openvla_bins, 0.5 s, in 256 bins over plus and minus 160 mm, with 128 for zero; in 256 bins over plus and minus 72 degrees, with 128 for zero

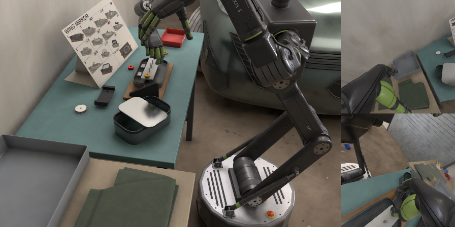R -61 -240 1589, 0 77 63, 38 58 -72, 33, tips 15 23 125, 24 71 125, 6 71 125, -10 40 66, -22 39 59. L -10 -198 934, 0 77 64, 100 -5 6, 96, tips 15 12 123, 21 -106 124, 4 -106 125, -13 -107 122, -28 -104 102. Base. Camera 1791, 1 -77 -63

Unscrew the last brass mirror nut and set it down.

128 128 128 128 128 128 87 128 128 128 128 128 128 128 128 128 128 128 128 128 128 128 128 128 128 128 128 128 255 128 128 128 128 128 128 128 128 128 128 128 128 128 128 128 167 131 128
